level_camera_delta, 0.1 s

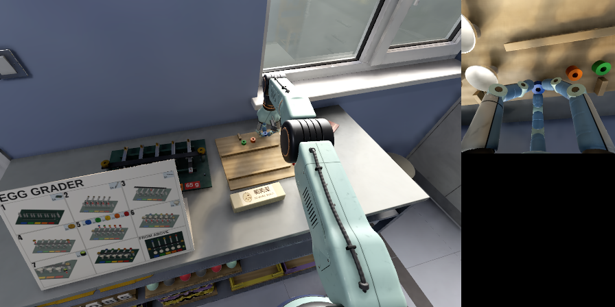R 156 671 730, 0 100 7, -92 -3 39, 16, tips 0 -16 145, 15 7 145, -14 8 146. Base. Head -15 48. Camera 704, 0 74 67, 100 0 0

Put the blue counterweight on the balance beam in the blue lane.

R500486500500500500485t500507497i490496495m511494495 B500500500
